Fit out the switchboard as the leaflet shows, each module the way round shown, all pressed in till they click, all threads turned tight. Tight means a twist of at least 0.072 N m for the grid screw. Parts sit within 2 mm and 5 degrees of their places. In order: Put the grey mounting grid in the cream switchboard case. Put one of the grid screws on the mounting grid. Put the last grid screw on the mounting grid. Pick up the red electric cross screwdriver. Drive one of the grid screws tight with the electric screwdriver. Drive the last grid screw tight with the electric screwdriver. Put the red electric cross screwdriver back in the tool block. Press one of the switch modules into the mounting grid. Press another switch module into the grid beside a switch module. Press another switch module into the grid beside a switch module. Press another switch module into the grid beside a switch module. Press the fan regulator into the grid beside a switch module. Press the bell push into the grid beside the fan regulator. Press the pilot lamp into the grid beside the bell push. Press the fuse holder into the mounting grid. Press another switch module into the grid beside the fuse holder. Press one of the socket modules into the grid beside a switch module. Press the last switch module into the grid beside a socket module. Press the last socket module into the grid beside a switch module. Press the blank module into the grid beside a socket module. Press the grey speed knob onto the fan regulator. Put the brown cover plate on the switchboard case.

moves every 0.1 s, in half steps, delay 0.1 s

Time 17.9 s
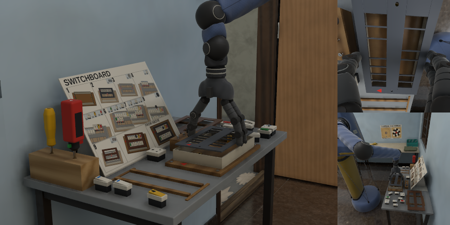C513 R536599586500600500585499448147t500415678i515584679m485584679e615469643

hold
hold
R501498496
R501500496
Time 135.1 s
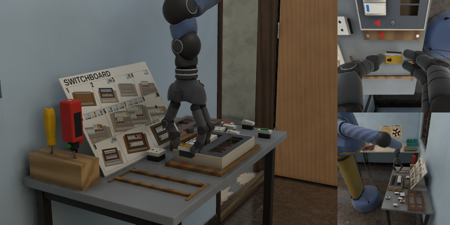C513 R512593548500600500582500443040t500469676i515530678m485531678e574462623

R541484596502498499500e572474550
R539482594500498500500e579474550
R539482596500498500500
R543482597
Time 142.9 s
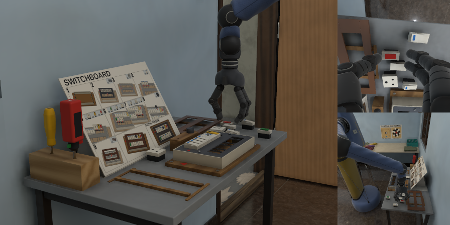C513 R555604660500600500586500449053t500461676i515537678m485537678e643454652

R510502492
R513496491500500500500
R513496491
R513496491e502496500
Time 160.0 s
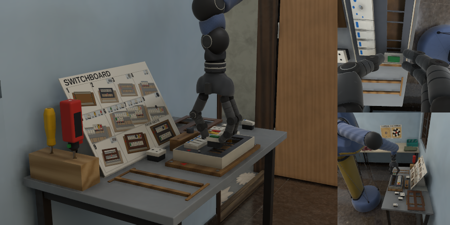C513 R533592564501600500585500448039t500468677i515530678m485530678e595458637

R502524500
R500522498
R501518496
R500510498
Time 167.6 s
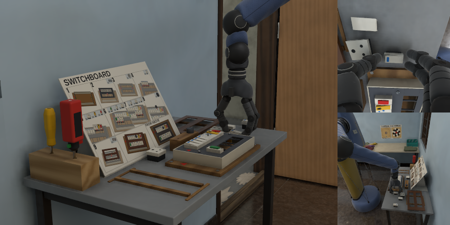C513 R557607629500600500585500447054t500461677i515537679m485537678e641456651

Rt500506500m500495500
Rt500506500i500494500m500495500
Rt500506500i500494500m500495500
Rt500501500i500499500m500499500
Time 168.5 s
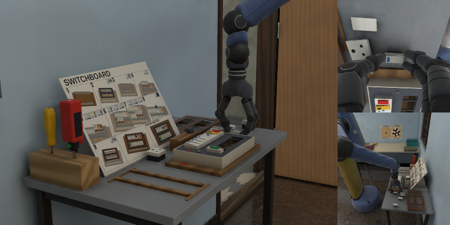C513 R557607629500600500585500447040t500469676i515531678m485531678e642456651

R496434483
R488430464
R479448440e472484497
R471470421e452492495
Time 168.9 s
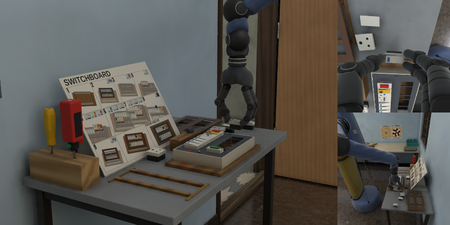C513 R556595625499600500585501447040t500469676i515531678m485531678e644451652

R466486408e440502492
R464494401e431510488
R464496399
R466498399
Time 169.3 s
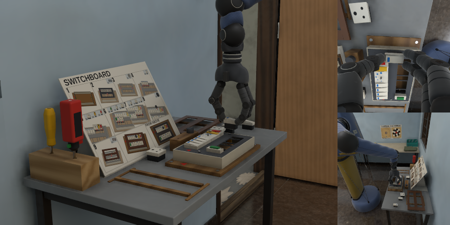C513 R549591606500600500585500447040t500469676i515531678m485531678e632451650

R468498402
R466496399e422514475
R467496404e422510473
R470498411e428512473
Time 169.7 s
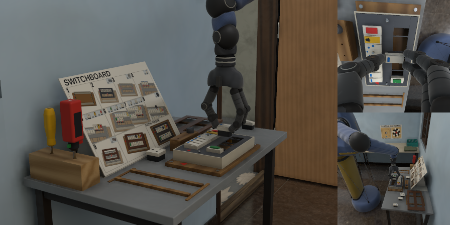C513 R543591588500600500585500447040t500469676i515531678m485531678e614454646

R477498431498498500500
R485498451
R493496476
R500498492
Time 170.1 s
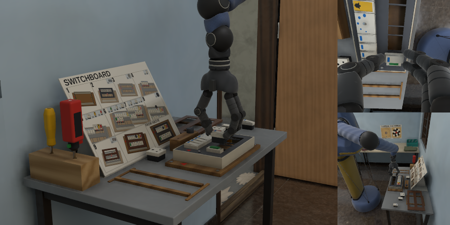C513 R536591570500600500585500448040t500469676i515531678m485531678e602456640

hold
hold
R499506496
R499518496
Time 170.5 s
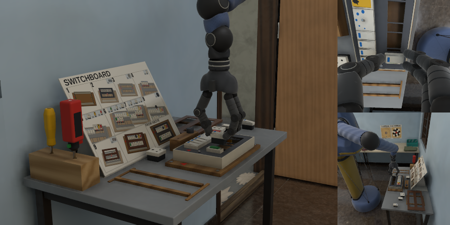C513 R536591569500600500585500448040t500469676i515531678m485531678e601456640

R501524496
R500524498
R500522500
R502520499
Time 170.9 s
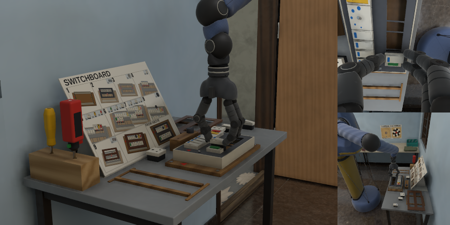C513 R536596569500600499585499448040t500469676i515531678m485531678e600460639

hold
R500500498
hold
hold
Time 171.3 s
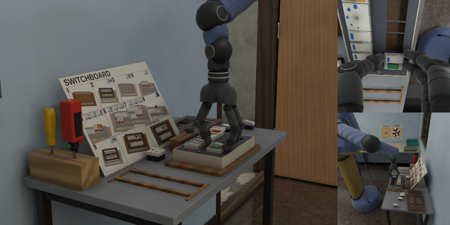C513 R536599569500600500585500448039t500469676i515531678m485531678e600462639

Rt500506499i500495499m500496499
Rt500502500i500498500m500498500
Rt500499500i500501500m500501500
Rt500498500i500502500m500502500
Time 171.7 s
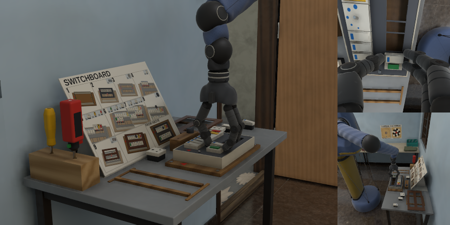C513 R536599569500600500585500448041t500468677i515531678m485531678e600462639

Rt500497500i500504500m500504500
Rt500496500i500505500m500505500
Rt500495500
hold
hold
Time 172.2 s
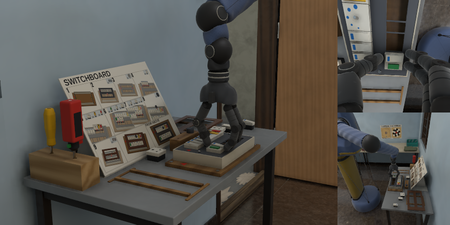C513 R536599569500600500585500448050t500464677i515536678m485536678e600462639

hold
R501496496
R503482497
R505470495
R515474489499500496500
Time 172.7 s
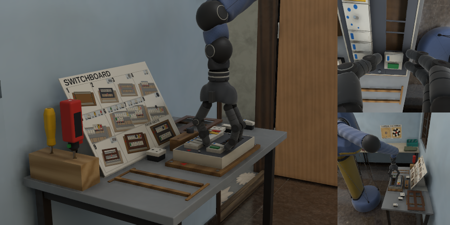C513 R536598569500600500585500448053t500461677i515537678m485537678e600461639

R527486482496500491500e501492502
R532492477494500490500e500496500
R532498477496500491500
R522506485497500493500
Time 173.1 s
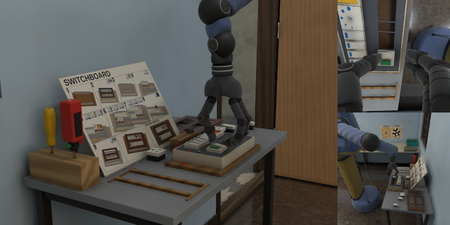C513 R541594566505600497585494448053t500461677i515537678m485537678e601459640

R510512492
R503514497
R503518497
R505518497
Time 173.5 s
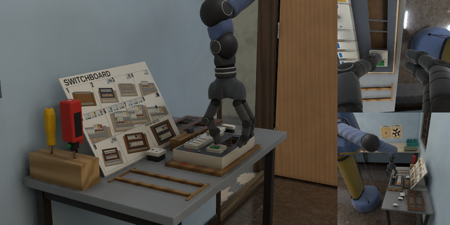C513 R544596565507600496585493448053t500462676i515537678m485537678e600460639

hold
hold
R505494497t500498501
R503472497
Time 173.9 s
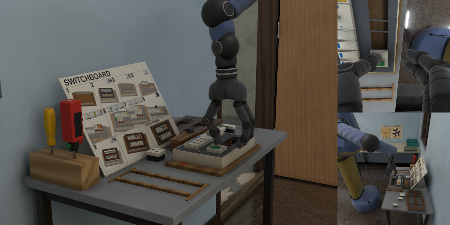C513 R543596565505600497585494448052t500463676i515537678m485537678e601460639

R489454502
R476448505
R455468510500500500500t500501500e481478493
R436492518501502502500e472492487
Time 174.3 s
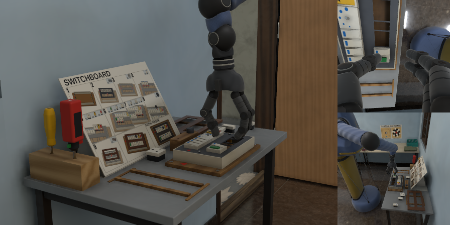C513 R541589565507600496585492448053t500461677i515537678m485537678e601456640

R420508524e467502484
R412514526501500502500e458506478
R412516526503500505500e457510475
R412516526504502507500e458508476
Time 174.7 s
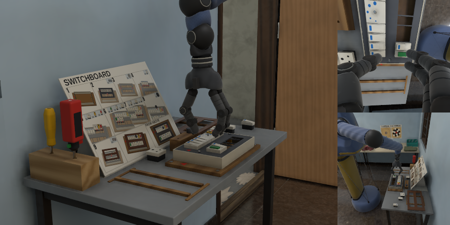C513 R525590570506600496585493448053t500462677i515537678m485537678e592455636

R412516526
R410516526503500505500
R416516525503500505500
R422516525504502507500
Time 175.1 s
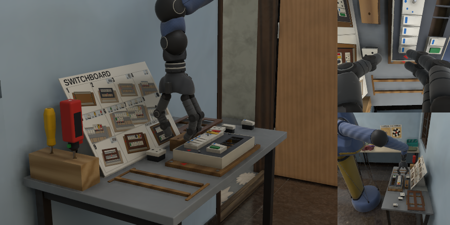C513 R507593576504600498585496447053t500462677i515537678m485537678e582457629

R441510517
R459504509
R479500503
R496498501
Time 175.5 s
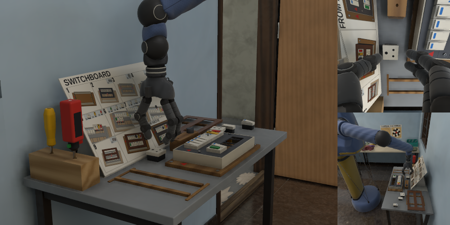C513 R491597581501600499584499446053t500462677i515537678m485537678e575460624

hold
hold
R500522498502496500500
R500544500502494500500
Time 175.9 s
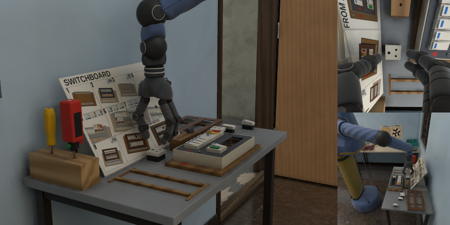C513 R490597582500600500584499446053t500462677i515537678m485537678e575460624

R500548500e491528487
R500532500e492518490
R502516499
hold
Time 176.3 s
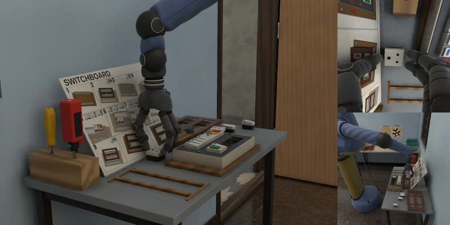C513 R490606582501600500586500448053t500462677i515537678m485537678e573464622

Rt500499500
hold
Rt500504500i500495500m500496500
Rt500505500m500495500
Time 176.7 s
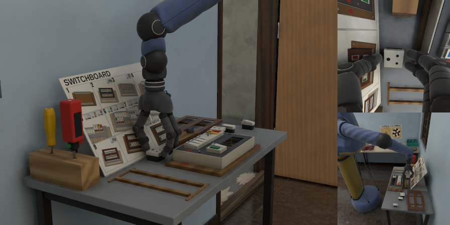C513 R490607582500600500586500448052t500462677i515537678m485537678e573465622

Ri500494500m500495500
Rt500505500i500494500m500495500
Rt500505500i500494500m500495500
Rt500499500i500500499m500499500
Rt500503499i500497499m500498499
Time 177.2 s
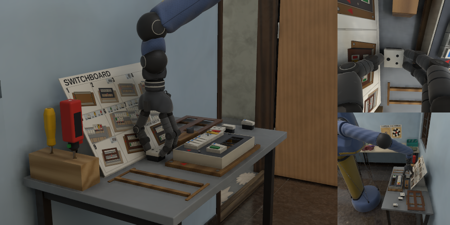C513 R490607582500600500586500448042t500467677i515531679m485532678e573465622

Rt500506498i500495498m500496499
R500494498t500509498i500493499m500495499
R500476498m500495499
R505454497t500508498m500494499
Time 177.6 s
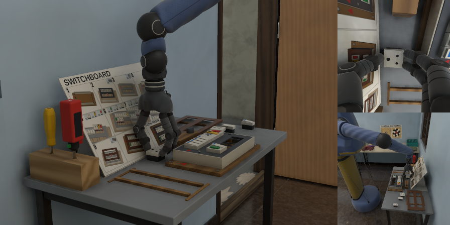C513 R490607582500600500586500448041t500467676i515531678m485531678e573465622

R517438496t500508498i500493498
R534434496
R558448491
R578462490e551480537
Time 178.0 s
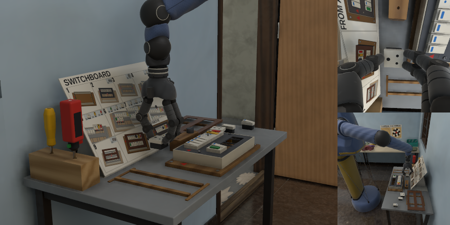C513 R493597582500600501586500448041t500468676i515530678m485531678e578458626

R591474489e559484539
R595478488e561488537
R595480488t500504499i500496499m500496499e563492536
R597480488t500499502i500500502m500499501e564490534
